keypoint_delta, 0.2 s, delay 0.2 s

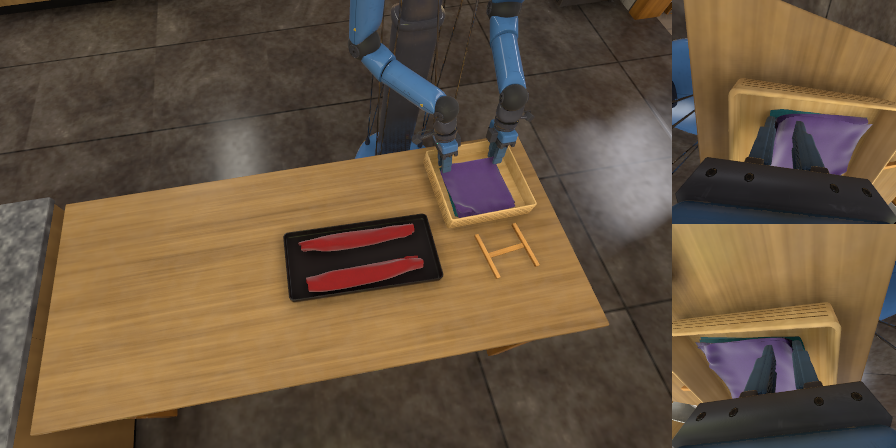R 342 1076 744, 18 96 -21, -19 24 95, 26. L 515 1077 777, 5 97 -24, 18 -24 -95, 26. Base. Camera 1121, -2 90 44, 100 2 0

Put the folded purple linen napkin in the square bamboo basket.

R500498499500501504500499504 L500497500498501504498499504 B500500500
